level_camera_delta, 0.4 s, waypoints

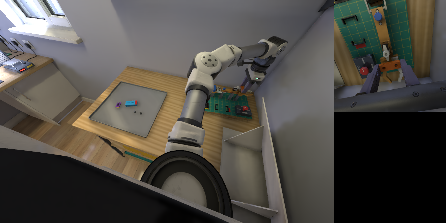R 446 443 493, 0 100 0, 23 0 97, 43. Base. Head 18 54. Camera 571, 0 81 59, 100 0 0

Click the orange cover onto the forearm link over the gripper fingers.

R499504500501500500490
